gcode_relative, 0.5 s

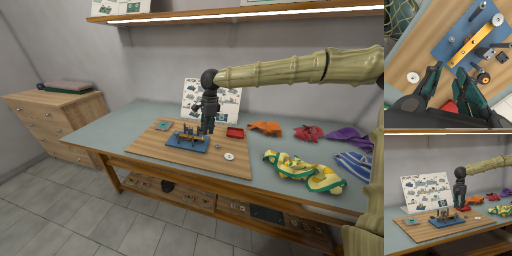R 663 -151 121, 0 1 -100, 100 5 0, 32. Base. Head -7 32. Camera 139 -12 467, 84 -10 -54, -12 -99 0

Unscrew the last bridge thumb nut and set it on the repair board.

G91 G1 X25.2 Y61.7 Z18.5 A0.1 B0.7 C-58.7 S31.8
